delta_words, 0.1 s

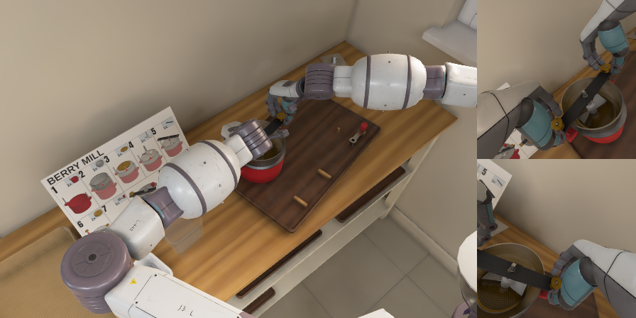R 120 965 842, 1 100 0, -61 1 79, 32, tips 21 32 154, 33 84 154, 9 84 155. L -21 964 685, 1 100 1, 47 1 -88, 32, tips 21 -32 154, 33 -84 155, 9 -84 155. Base. Camera 1146, -2 82 57, 100 2 0

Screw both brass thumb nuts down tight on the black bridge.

R down 1 away 1 ccw 16 tipleft 1 open 1t500500500i500499500m500500500 L down 1 away 1 ccw 16 open 1t499501500i500500500m500500500 B500500500
